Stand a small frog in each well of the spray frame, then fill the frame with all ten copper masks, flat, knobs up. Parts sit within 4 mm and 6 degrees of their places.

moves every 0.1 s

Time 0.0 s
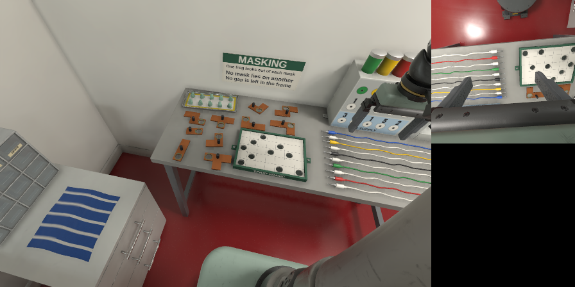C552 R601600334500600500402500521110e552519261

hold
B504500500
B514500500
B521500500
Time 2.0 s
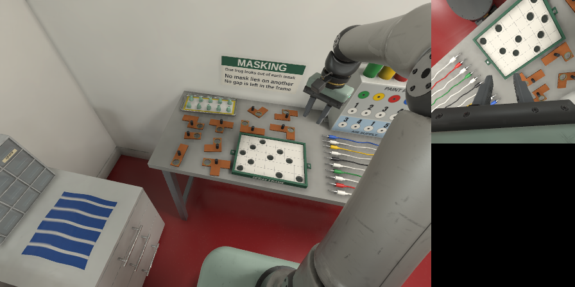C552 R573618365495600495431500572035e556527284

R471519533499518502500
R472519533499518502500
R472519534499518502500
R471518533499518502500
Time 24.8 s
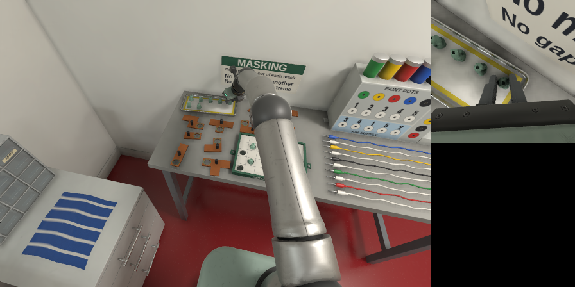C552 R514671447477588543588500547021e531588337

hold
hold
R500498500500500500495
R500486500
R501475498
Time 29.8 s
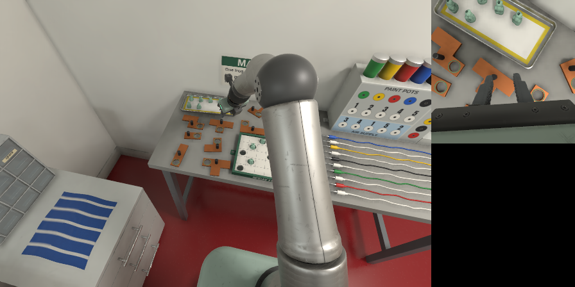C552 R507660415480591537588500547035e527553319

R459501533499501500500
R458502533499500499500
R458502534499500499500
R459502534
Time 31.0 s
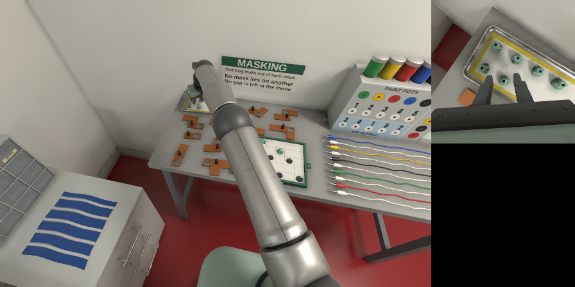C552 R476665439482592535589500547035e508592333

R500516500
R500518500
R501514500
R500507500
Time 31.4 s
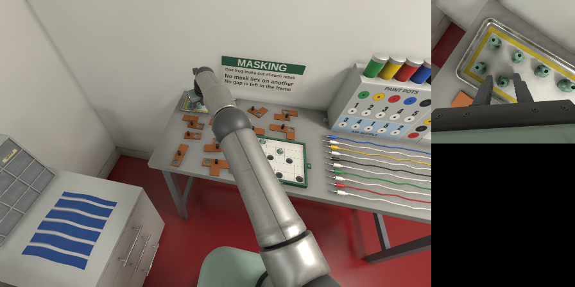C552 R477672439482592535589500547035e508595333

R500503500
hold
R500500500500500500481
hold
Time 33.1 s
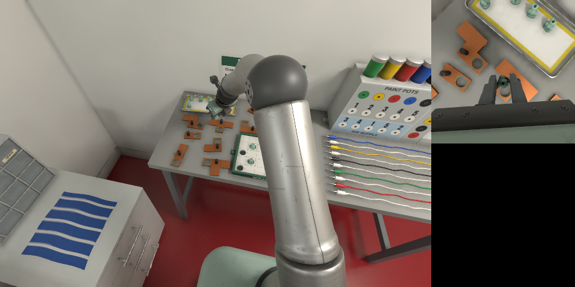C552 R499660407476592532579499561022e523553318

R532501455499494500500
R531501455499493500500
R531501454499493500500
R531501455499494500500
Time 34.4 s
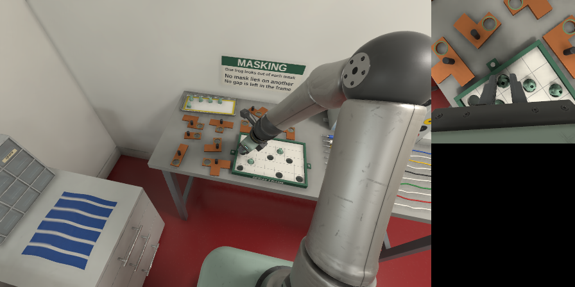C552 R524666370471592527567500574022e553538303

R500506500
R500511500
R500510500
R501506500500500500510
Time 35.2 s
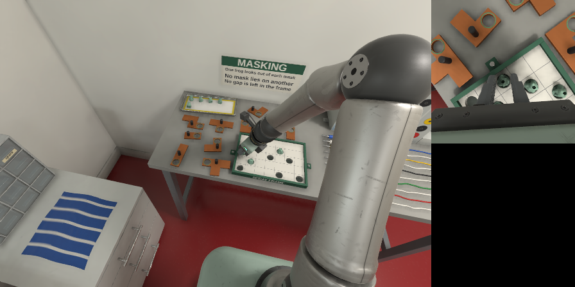C552 R525667370471592527567500574026e553538304

R495473518500502500500
R490483535500503501500e485503506
R487494545501504501500
R487500548501505501500
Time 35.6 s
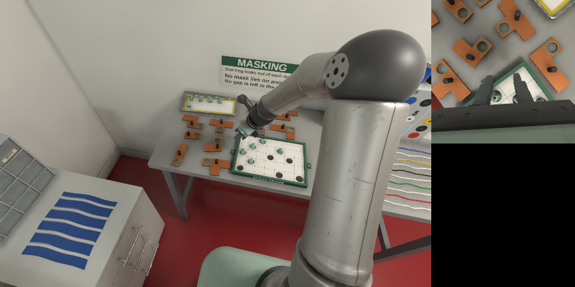C552 R521659383471592528570500571035e546538305

R485501549501505501500
R486502549502505501500
R487502549502505501500
R487502550502505501500
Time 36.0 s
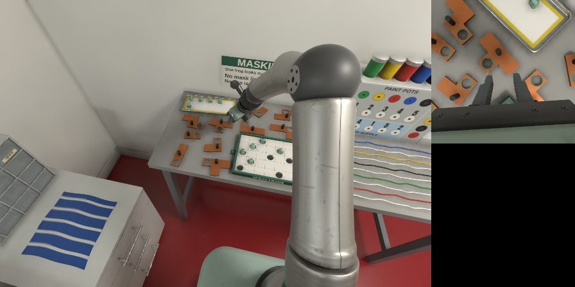C552 R515660405472591532576500566035e538549316

R486502550502505501500
R486502550502505501500
R486502550502505501500
R487502549502505501500
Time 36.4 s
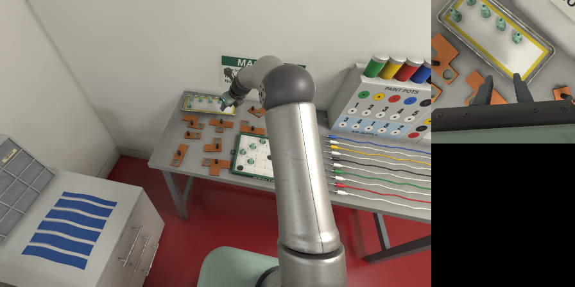C552 R508660427473590535580500560035e530564327

R487502549502505501500
R488504547502505501500
R490508537
R494510524
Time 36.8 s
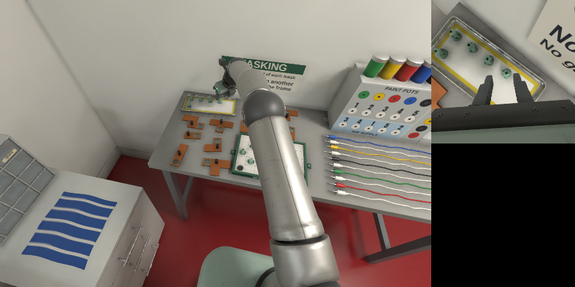C552 R503662446475589538584500555035e526586336

R497506512501501501500
hold
R501499501501500500500
hold
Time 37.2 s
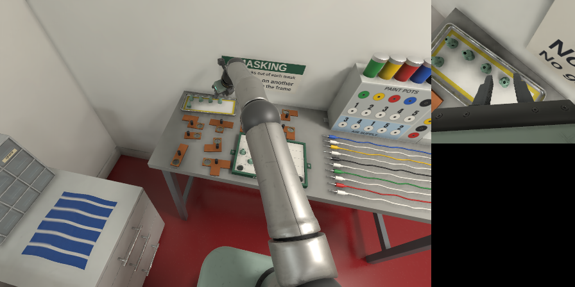C552 R502664449474588539584500554035e526593338

R500502500
R500509500
R501516500
R501517501
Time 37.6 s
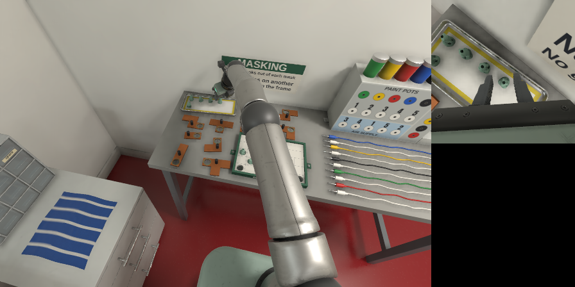C552 R502668449475588539584500554035e526595338

R501513500
R500508500
hold
hold
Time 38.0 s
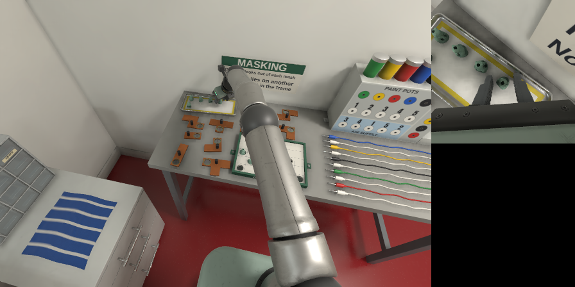C552 R502672449475588539584500554035e526597338

R500499500500500500481
hold
hold
hold
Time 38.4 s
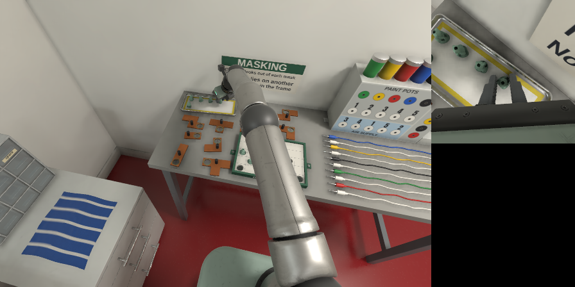C552 R502671449475588539584500554021e526597339

R500498500
R500487500500500500494
R501475498
R509474488
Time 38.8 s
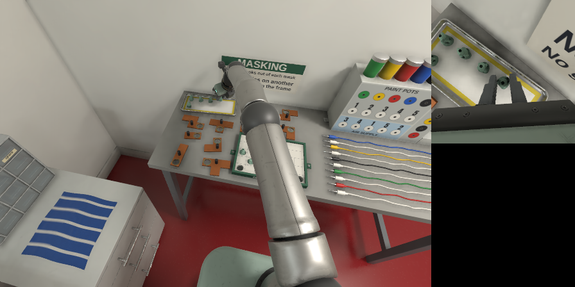C552 R503666449474588539584500554021e526593338

R518480477
R526488467
R529495461
R530499459
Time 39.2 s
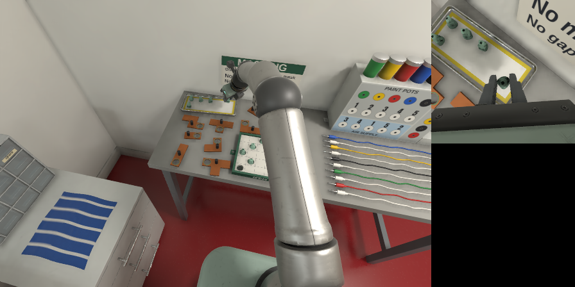C552 R513660436474588540584500554021e531569330

R530501458e526462480
R531502458
R531501459
R530500459
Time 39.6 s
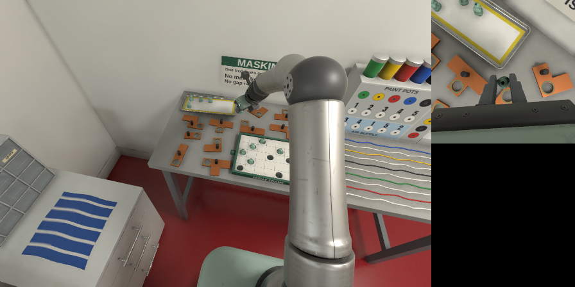C552 R526660417475588540584500554021e543554321

R530500460
R531501460
R531501460
R531500459
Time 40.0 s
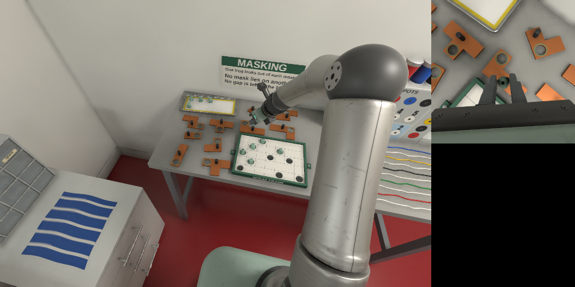C552 R540660400475588540584500554021e555545311

R530500459
R530500460
R531500460
R531500459
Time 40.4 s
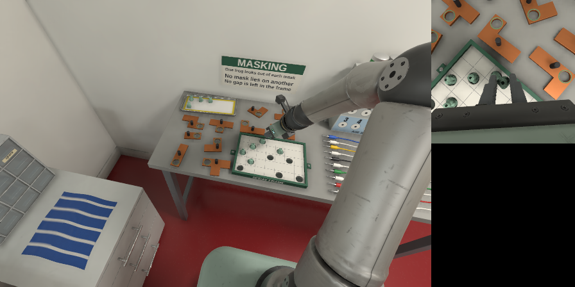C552 R554660382475588540584500554021e567539300

R530501460
R529504461e528495473
R527507464
R520512474
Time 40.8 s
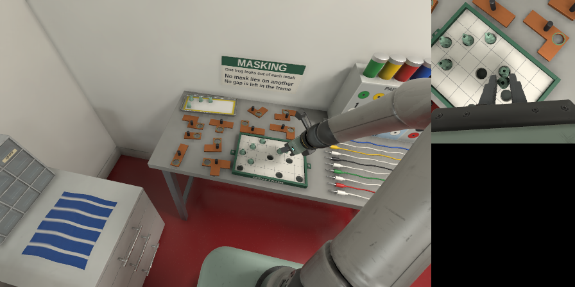C552 R566661365475588540584500554021e579536288

R511515485
R505511493
hold
hold
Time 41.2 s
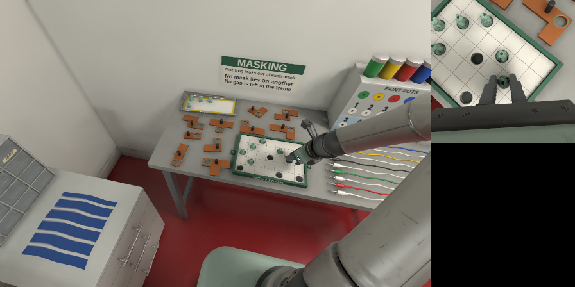C552 R570666360474588539584500554021e584538287

hold
R500506501
R500511501
R500510500
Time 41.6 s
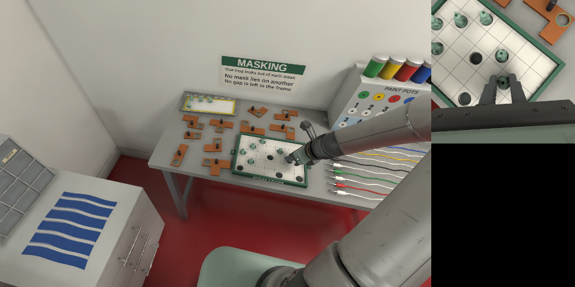C552 R570668360474588539584500554021e586540288

R501506499500500500510
R501503500500500500504
hold
hold
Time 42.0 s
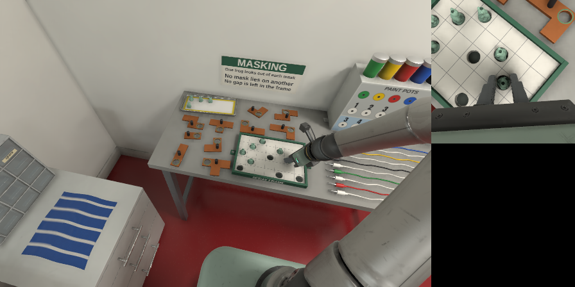C552 R570670361474588539584500554025e588542289

R499497499
R500484500
R497471502500500500510
R484473512
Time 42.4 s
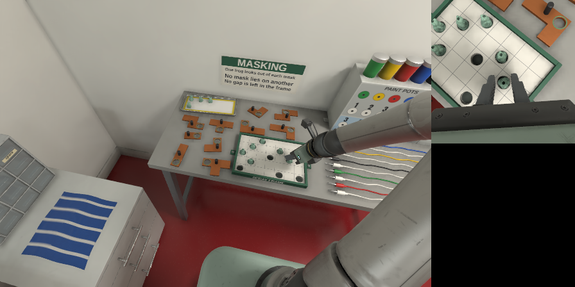C552 R569663361474588539584500554036e582537286

R470483523
R462492530
R459498531
R457501532
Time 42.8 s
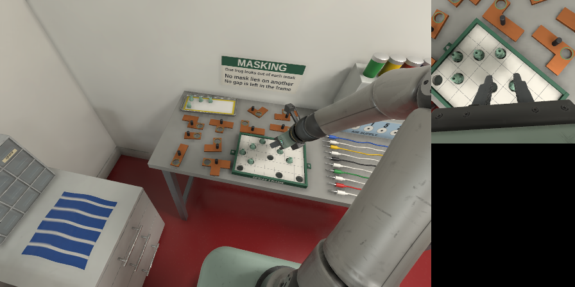C552 R554659372474588539584500554035e569535294

R457501533
R458501533501500500500
R458502533
R458501532
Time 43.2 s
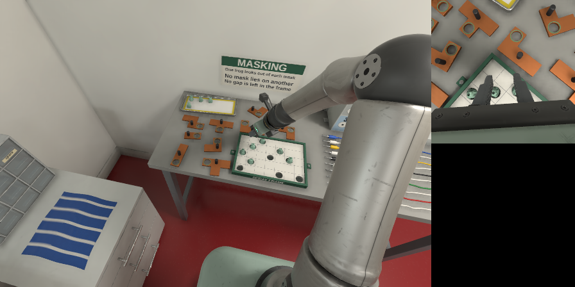C552 R535659387474588539584500554035e555539305

R457501532
R458501533
R458501533
R457501532
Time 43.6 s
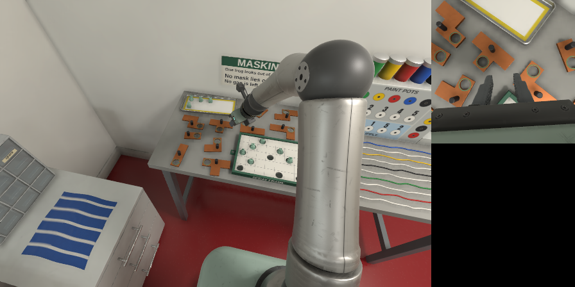C552 R516660401474588539584500555035e539545313

R458501532
R458501533e470522515
R458501533501501501500e471525515
R458501533e469528514
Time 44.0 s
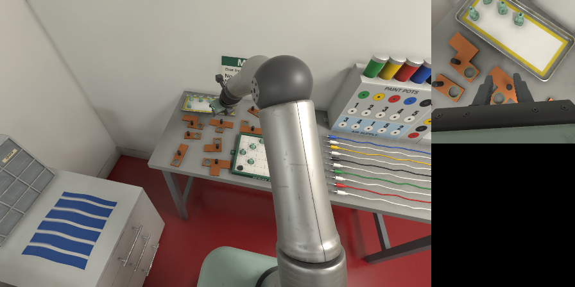C552 R497660416474588540584500554035e524555320

R457501532501500500500
R458501532
R458502533
R459502533
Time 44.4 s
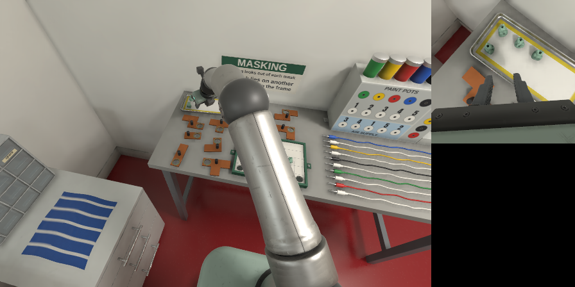C552 R478661430474588540584500554035e510571326

R461503531
R469506524
R478508517
R490505509
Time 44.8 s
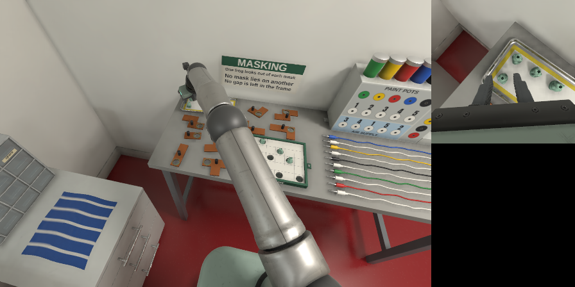C552 R465664440474588540584500554035e505593332

hold
hold
hold
hold
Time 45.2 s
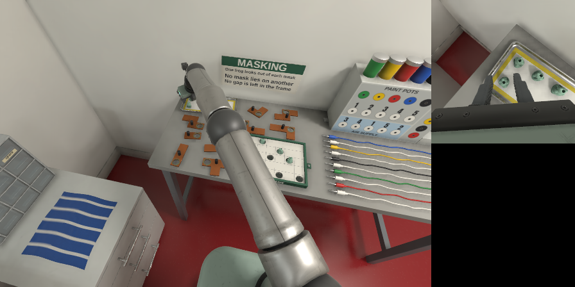C552 R464664441474588540584500554035e505595332

R500507501
R500515501
R500518500
R500513500
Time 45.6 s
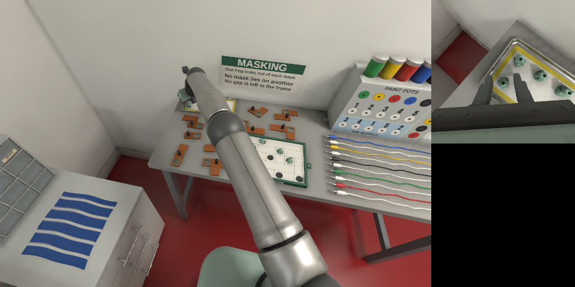C552 R464669441474588540584500554035e505598333

R500507500
hold
hold
R500500500500500500480
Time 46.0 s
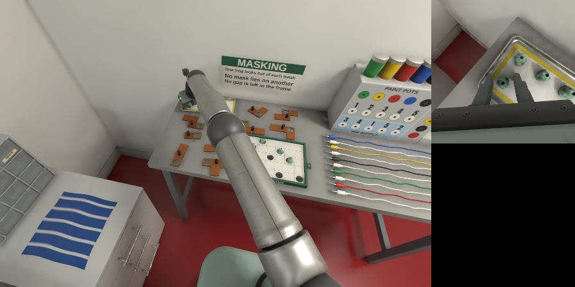C552 R464671441474588541584500554035e505599333

hold
hold
hold
R500498500
R500487500
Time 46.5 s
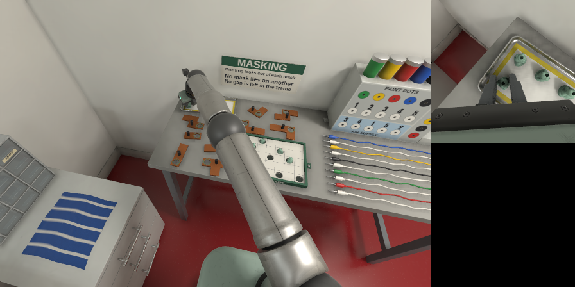C552 R464671441474588541584500554021e505599333

R501475498500499500500
R508473488500493500500
R516480475500486500500
R521488465500483500500
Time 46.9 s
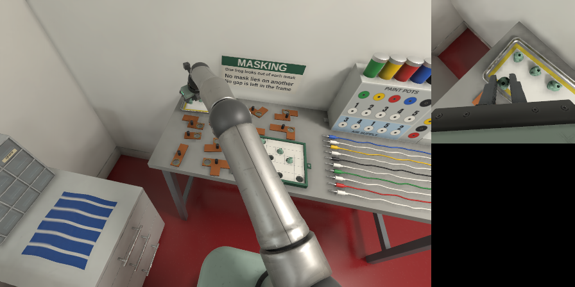C552 R468661436470587538578500563021e508583330

R523496460499482500500
R524500458499482500500
R525501458499482500500
R525501458499482500500
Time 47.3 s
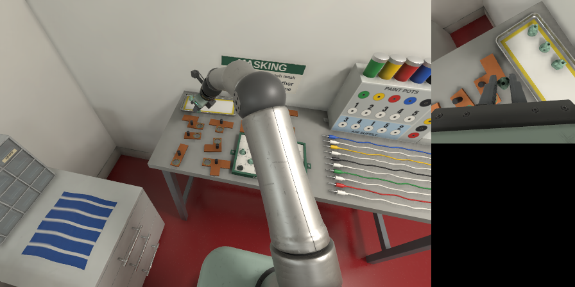C552 R478660418461587529558499581021e521563325

R525501458499482500500
R526500459499481500500
R526501459499481500500
R526501459499482500500
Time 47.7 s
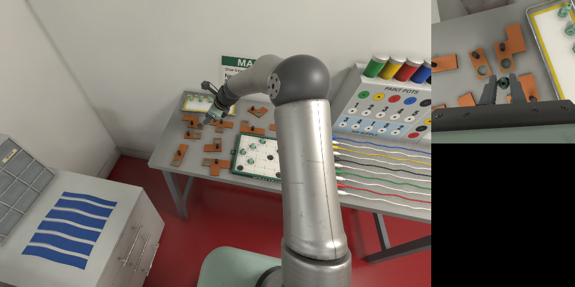C552 R489660400455587517533499594021e535553320

R526501459499482500500
R526501459499482500500e529488489
R526501459499482500500
R526500459499482500500
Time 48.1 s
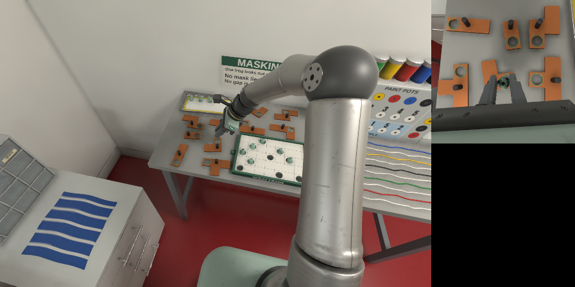C552 R500660381452588504507499600021e547547315

R525500459499482500500
R526501459499482500500
R526501459500482500500
R525503460500482500500
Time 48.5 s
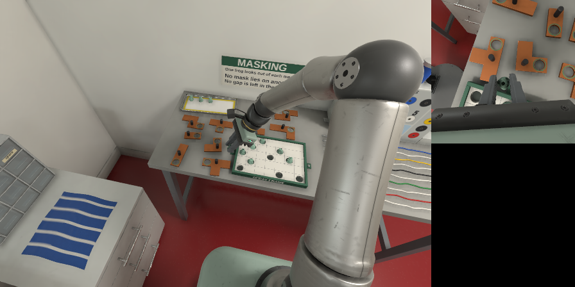C552 R512660363453588491479499598021e555542309

R524506462499483500500
R518512471499488500500
R511516483499494500500
R505511493
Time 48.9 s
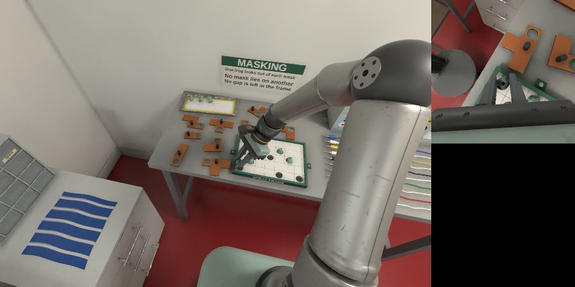C552 R519664351455587482462500592021e559542307

R501504498
hold
hold
R501505501
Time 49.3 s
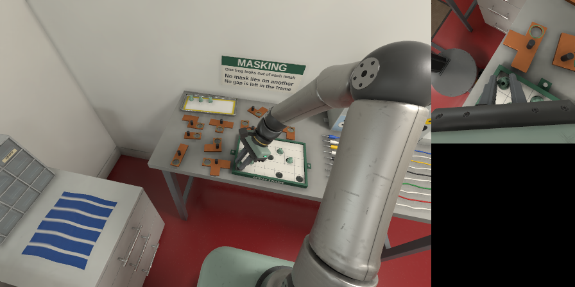C552 R520665350455587481462500592021e559542307

R501509501
R500509501
R500505500500500500510
R500502500500499500504
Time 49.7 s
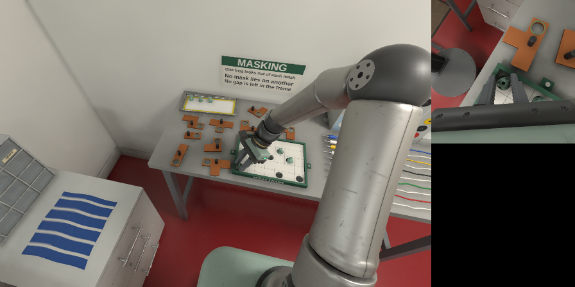C552 R520669350455587481462500592031e560544309

R500498500
R499484500
R499471502500502500510
R495473516500508500500
